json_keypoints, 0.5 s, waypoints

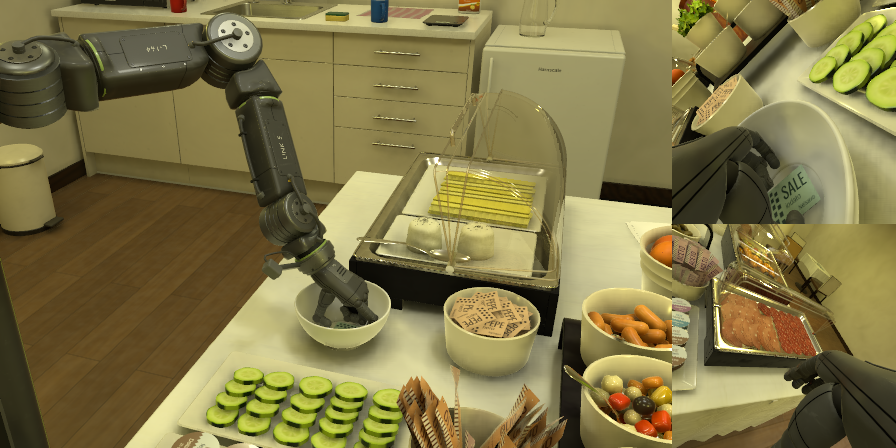R 405 72 307, 0 0 -100, 100 0 0, 81, tips 13 -10 103, 18 89 104, 3 90 105, -11 90 102, -24 88 86. L 288 588 16, 0 0 -100, -74 -68 0, 29, tips 13 -11 91, 13 -68 91, 5 -37 62, -8 -33 54, -18 -33 48. Camera 1048 201 625, -81 40 -44, 44 90 0
{"right": {"points": [405.0, 72.0, 427.0, 354.4, 71.9, 307.1, 455.0, 71.8, 306.8], "thumb": [12.5, -10.3, 103.3], "index": [17.8, 89.0, 104.3], "middle": [3.3, 89.6, 105.3], "ring": [-10.6, 89.9, 102.2], "little": [-23.7, 87.8, 85.8]}, "left": {"points": [288.1, 588.5, 136.4, 270.4, 571.9, 16.3, 306.5, 604.9, 16.4], "thumb": [13.1, -10.8, 90.5], "index": [13.2, -68.0, 91.1], "middle": [5.4, -36.7, 62.5], "ring": [-8.3, -32.9, 54.2], "little": [-18.1, -32.9, 47.9]}}

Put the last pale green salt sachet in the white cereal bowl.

{"right": {"points": [404.9, 71.9, 427.0, 354.4, 71.9, 307.1, 455.0, 71.8, 306.9]}, "left": {"points": [287.2, 585.9, 181.4, 270.6, 570.4, 61.1, 306.7, 603.4, 61.8], "thumb": [13.2, -10.9, 90.5], "index": [13.2, -68.0, 91.0], "middle": [5.4, -36.7, 62.6], "ring": [-8.3, -33.1, 54.6], "little": [-18.2, -32.9, 49.6]}}
